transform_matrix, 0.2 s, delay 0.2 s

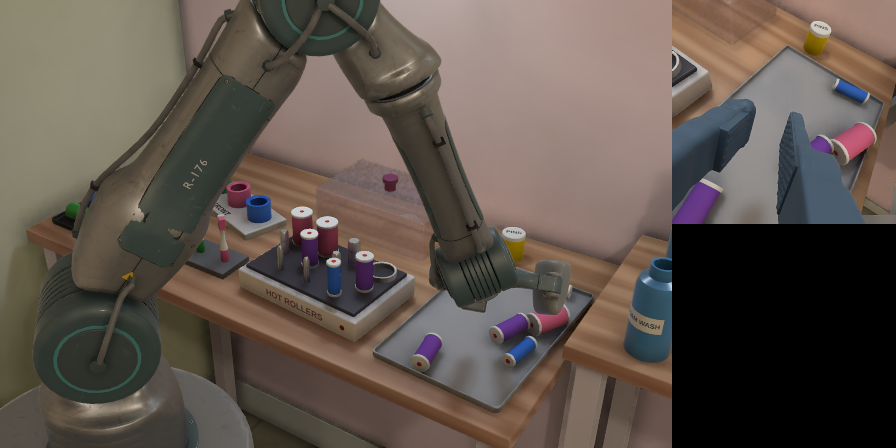R 530 -186 107, 72 33 -62, 38 -92 -4, 24. Base. Camera -367 -624 780, 68 53 -51, 60 -80 -2
matrix: 0.581 0.383 0.718 0.530 0.206 -0.923 0.326 -0.186 0.787 -0.042 -0.615 0.107; gripper: 0.024
base: 0.000 0.000 0.000

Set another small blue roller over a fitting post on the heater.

matrix: 0.631 0.078 0.771 0.521 0.037 -0.997 0.070 -0.234 0.775 -0.016 -0.632 0.087
